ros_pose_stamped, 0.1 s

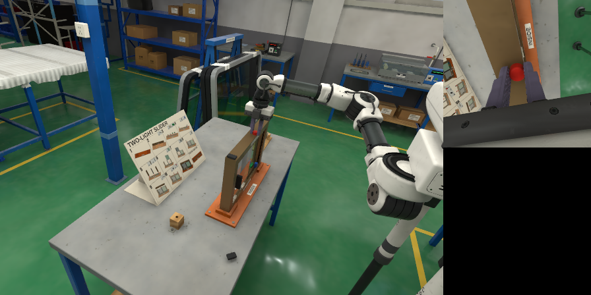R 728 -249 306, 0 0 -100, -100 -3 0, 20. Base. Camera 462 687 804, 35 -78 -53, -89 -46 9
pose: {position: {x: 0.7281, y: -0.2488, z: 0.3059}, orientation: {x: -0.716, y: 0.698, z: -0.001, w: 0.000}}
gripper: {position: 0.0200}
base: {forward: 0.0000, left: 0.0000, turn_left: 0.000}

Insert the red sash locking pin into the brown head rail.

pose: {position: {x: 0.7281, y: -0.2489, z: 0.3049}, orientation: {x: -0.716, y: 0.698, z: -0.001, w: 0.000}}
gripper: {position: 0.0330}
base: {forward: 0.0000, left: 0.0001, turn_left: 0.000}
